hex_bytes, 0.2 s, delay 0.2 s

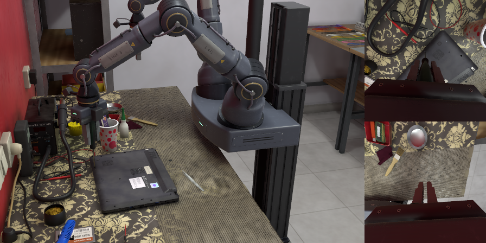R -186 514 1837, 0 100 0, -24 0 97, 8. L -284 618 1244, 0 100 0, 59 0 81, 26. Base. Camera 747, 0 41 91, 100 -1 0

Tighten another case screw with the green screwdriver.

800800800800800800EB78047F57FE7FE8002B2FFF800800800
